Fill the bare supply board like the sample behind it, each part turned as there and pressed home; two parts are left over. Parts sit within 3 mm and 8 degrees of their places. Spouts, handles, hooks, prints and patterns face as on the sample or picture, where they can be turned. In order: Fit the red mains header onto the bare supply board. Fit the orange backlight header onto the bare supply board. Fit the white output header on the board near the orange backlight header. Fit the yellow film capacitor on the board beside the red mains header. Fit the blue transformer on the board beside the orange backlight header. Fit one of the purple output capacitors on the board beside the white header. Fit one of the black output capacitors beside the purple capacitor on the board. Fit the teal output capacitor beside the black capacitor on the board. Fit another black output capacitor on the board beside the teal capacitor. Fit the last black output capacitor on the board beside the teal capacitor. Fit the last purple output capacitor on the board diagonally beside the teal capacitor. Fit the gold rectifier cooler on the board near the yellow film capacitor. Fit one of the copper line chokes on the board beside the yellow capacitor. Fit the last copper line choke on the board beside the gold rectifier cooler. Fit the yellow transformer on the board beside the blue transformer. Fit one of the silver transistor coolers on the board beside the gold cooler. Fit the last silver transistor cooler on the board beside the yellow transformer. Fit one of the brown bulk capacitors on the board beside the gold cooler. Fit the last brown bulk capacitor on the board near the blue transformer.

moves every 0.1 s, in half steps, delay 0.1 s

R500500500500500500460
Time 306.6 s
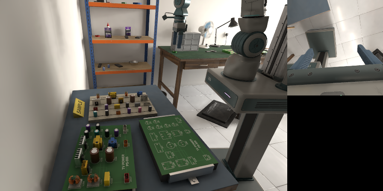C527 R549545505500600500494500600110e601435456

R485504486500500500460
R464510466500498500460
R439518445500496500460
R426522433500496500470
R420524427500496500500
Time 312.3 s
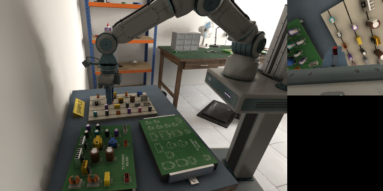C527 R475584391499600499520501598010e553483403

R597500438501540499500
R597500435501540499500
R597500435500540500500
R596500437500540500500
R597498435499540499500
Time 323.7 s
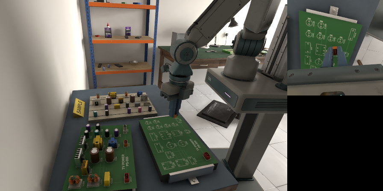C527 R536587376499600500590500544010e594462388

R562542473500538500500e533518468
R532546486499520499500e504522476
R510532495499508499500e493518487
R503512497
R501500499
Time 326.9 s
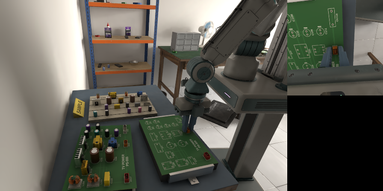C527 R545598372499600500596501527016e596468382

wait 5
R500488500
R500468500
R490452513500484500500
R473450538500458500500
R455462562500438500506
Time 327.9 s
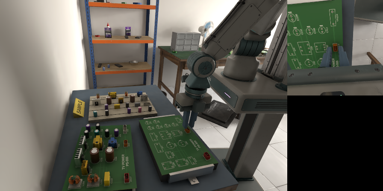C527 R543591374499600500594501534016e596462387

R443480578500434500500
R437494584500436500500
R436500585500438500500
R434500587500438500500
R436498588500438500500
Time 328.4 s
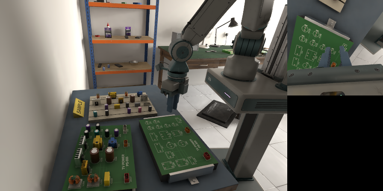C527 R528587394500600499560501580022e579458402

R434500587500436500500
R434502587501436501500e442508555
R437514584501438501500e442516553
R441528579500438500500e435524554
R454542564500442500500
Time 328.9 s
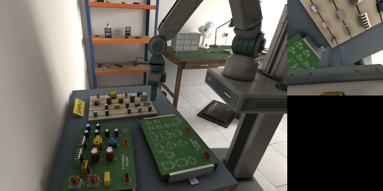C527 R511589416500600499508501600022e563461417

R473552538500448500500
R492544512501462501500
R499522501501480501500
R500504500
hold
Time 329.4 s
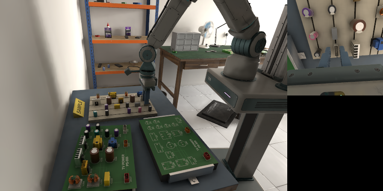C527 R506598423500600500474500597022e555466422

hold
R507504504500502500500
R513506507
R509512505
R501516501
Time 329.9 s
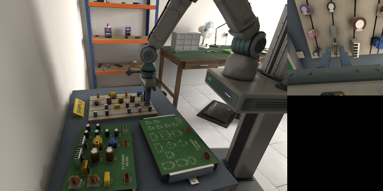C527 R508599424500600500475500597022e555466422

R500518500
R500514500
hold
R500502500500500500478
hold
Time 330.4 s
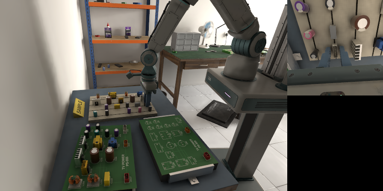C527 R508602424500600500475500597022e553468422

hold
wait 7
R500496500500502500500
R500476500500506500500
R503454497500516500500
R518438484500542500500
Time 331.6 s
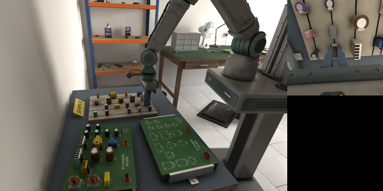C527 R507599424500600500478500598010e556465422

R534436467500566500500
R549448448500578500500
R559464438499580499500
R563480430499580499500
R565490429500580500500
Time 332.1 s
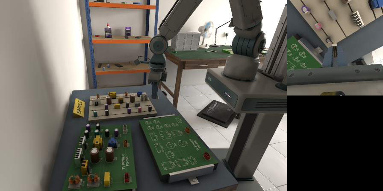C527 R519586412499600499538501592010e574457410

R566500430501580499500
R565508432499580499500e562506437
R563518433499580499500e556514438
R558530439500574500500
R541540456500552500500
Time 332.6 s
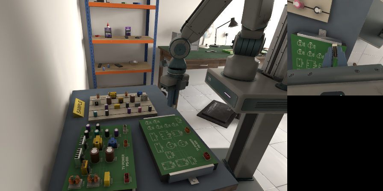C527 R536588395500600500589500545010e589459394

R522544477500528500500
R507530493500512500500
R501512499
hold
hold
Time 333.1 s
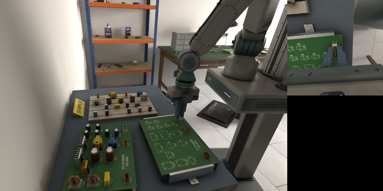C527 R540595390500600500596500526010e588463390

hold
R500504500
R497508500
R497512500
R499512501
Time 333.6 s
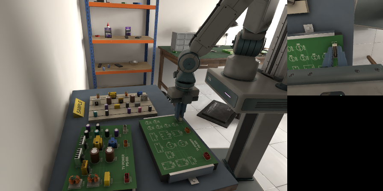C527 R539597390500600500596500527010e587464390

R500510500
R500510500
R500510500
R500514500
R500518500
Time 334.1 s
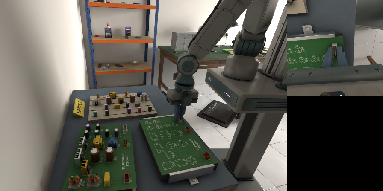C527 R540598390499600500596500527010e586465389

R499500499
hold
hold
hold
hold
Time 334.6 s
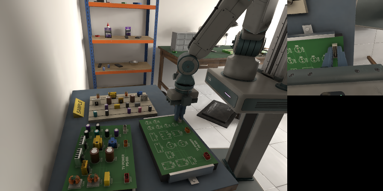C527 R540598390500600501596500527010e586465389

hold
R500500500
R500498500
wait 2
R500498500500500500510
R500498500500500500506
hold
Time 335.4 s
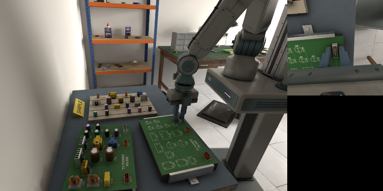C527 R539598390500600501596500527016e586465389

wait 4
R500500500
hold
hold
R500488500
R500468500
R483452506500484500500
R451448520500456500500
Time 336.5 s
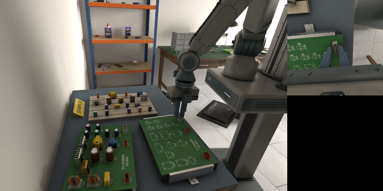C527 R539592390499600500595500530016e589461391

R417460532500438500507
R399480540500434500500
R392494541500436500500
R389500541500438500500
R389500541500440500500
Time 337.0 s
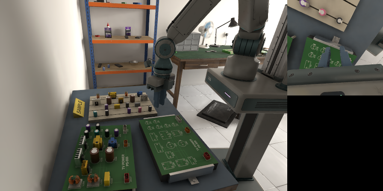C527 R513587399500600500564500577023e573463401

R389500541500438500500e426536535
R391500540500438500500e430540536
R391500540500438500500e430544542
R391506540499438501500e429550546
R392516541499438501500
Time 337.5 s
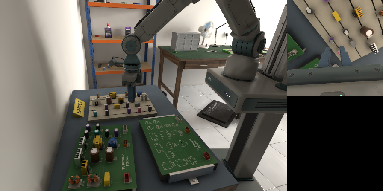C527 R485587409500600500514500599023e554474412

R410532534500442500500
R441548521501448501500
R472544509500462503500
R492522503499482501500
R499504501
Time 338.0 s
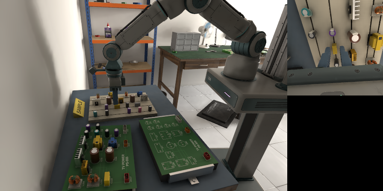C527 R471596414500600500475500597023e542486419

R501500499500500500500
hold
R504502498
R510504498
R510510498
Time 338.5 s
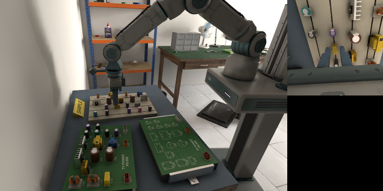C527 R472597414500600500475500597023e543486418

R507518498
R503524500
R500524500
R499516501
hold
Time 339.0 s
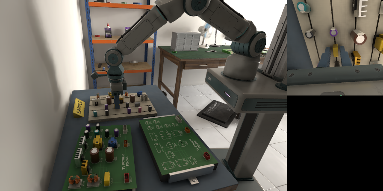C527 R473602414500600500475500597023e542489418

hold
R500500500500500500477
hold
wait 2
R500496500
R500472500500506500500
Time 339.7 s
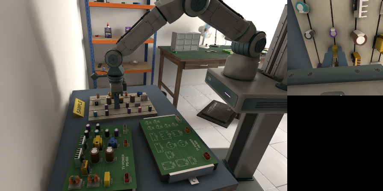C527 R472602414500600500475500597011e541489418

R504446496500512500500
R521434478500524500500
R541438456500534500500
R552452439500538500500
R560468430500540500500
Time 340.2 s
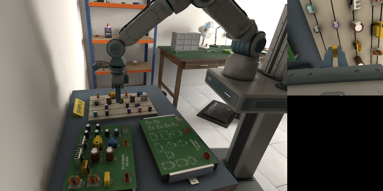C527 R478589408500600500494500600011e551477413

R563484428500540500500
R564490426500540500500e555480445
R564494426499540499500e552486445
R564498426499540499500e552490448
R564500426500540500500e551490452
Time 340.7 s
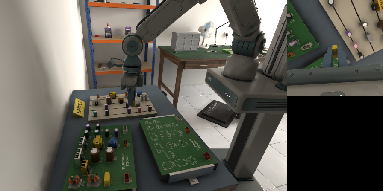C527 R495585389500600499530501595011e565472399

R566502427501540499500e554494455
R564500426500540500500
R564500426500540500500
R564498426500542500500
R566500427500542500500
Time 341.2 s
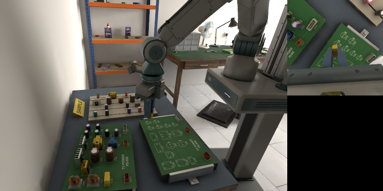C527 R512585370499600500562500578011e579471388

R564502426499540499500
R564500426499540499500
R564502426500540500500
R564506426500540500500
R563516428500540500500
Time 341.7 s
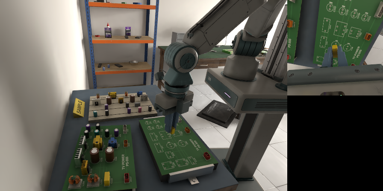C527 R529585351500600500586500551011e594473378

R559528435500538500500e550532459
R544540451500528500500
R527546468500516500500
R511532488499508499500
R503512497
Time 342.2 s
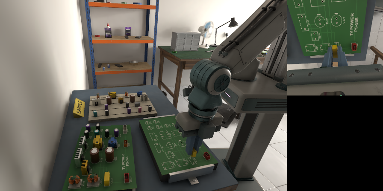C527 R540594338500600500596500528011e601481370

hold
hold
R500500500
R501504501
R503508500
R503510500
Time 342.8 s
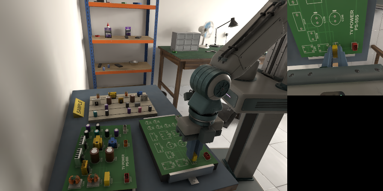C527 R541595338500600500596500527011e601481370

R501510501
R501510501
R500512500
R500512500
R500514500
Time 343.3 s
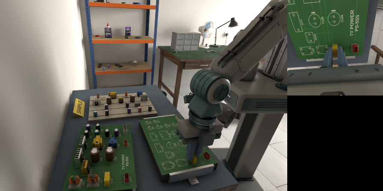C527 R541597339500600500596500527011e600482370

R500518500
R501522499
R499500499
hold
hold
